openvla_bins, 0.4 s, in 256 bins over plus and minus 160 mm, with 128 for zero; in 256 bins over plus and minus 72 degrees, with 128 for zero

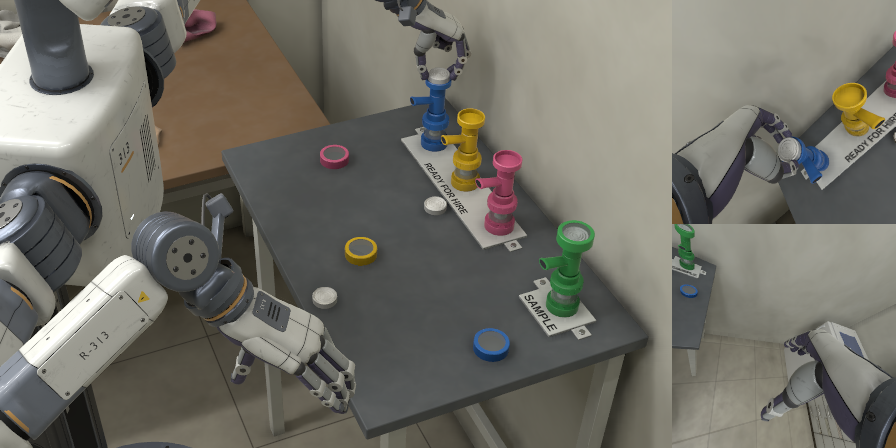R -49 172 1122, 1 75 66, 99 9 -11, 96, tips 15 -12 123, 21 106 124, 4 106 125, -13 107 122, -28 104 102. L 190 -278 1861, 1 76 65, -99 11 -11, 35, tips 15 -19 124, 25 -70 126, 6 -70 125, -10 -43 56, -22 -42 51. Base. Camera 1186, -1 -75 -66

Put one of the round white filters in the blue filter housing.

128 128 128 128 128 128 255 128 128 128 128 128 128 128 128 128 128 128 128 128 128 128 124 119 120 128 128 128 149 128 137 128 128 117 128 128 118 129 128 130 131 128 129 131 128 128 128
